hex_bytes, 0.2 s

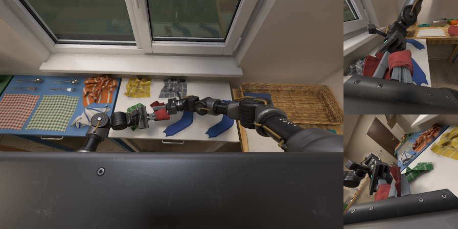R -92 681 370, -99 15 -3, 6 56 82, 4. L -62 677 321, 93 26 27, 16 36 -92, 3. Base. Head 0 64. Camera 1604, 0 90 43, 100 0 0

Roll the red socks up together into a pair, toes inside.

82781382078C7EC688F3F7CE7BD7C57D37686F6F59800800800800800
